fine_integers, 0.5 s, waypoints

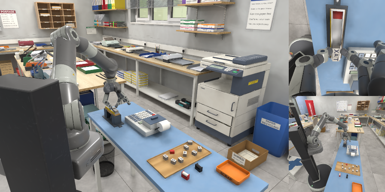R 654 137 125, 3 -3 -100, 82 -57 4, 19, tips 0 -24 176, 30 104 172, 0 19 177, -30 105 171. Base. Camera -474 -505 694, 87 32 -36, 35 -94 0
65432,13683,12475,27506,14364,165,1922,0,-2351,17578,3034,10387,17155,0,1901,17729,-3034,10481,17138,0,0,0

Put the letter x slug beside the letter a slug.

65420,13523,11479,27515,14354,188,332,0,-2037,17473,3034,10323,17167,0,1390,17539,-3034,10303,17209,1,1,-4
